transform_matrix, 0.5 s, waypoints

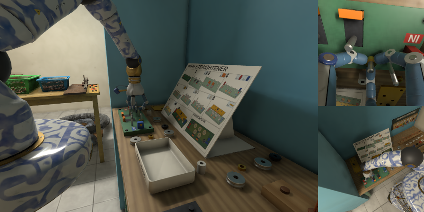R 418 379 26, 1 1 -100, 43 90 2, 16, tips 0 -16 132, 14 7 132, -14 7 132. Base. Camera 281 -360 280, 32 90 -29, 94 -33 1
matrix: -0.902 0.431 0.012 0.418 0.431 0.902 0.011 0.379 -0.006 0.016 -1.000 0.026; gripper: 0.016; thumb: 0.000 -0.016 0.132; index: 0.014 0.007 0.132; middle: -0.014 0.007 0.132
base: 0.000 0.000 0.000

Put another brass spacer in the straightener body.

matrix: -0.902 0.431 0.013 0.418 0.431 0.902 0.012 0.378 -0.006 0.017 -1.000 0.017; gripper: 0.018; thumb: 0.000 -0.017 0.132; index: 0.015 0.007 0.132; middle: -0.015 0.008 0.132
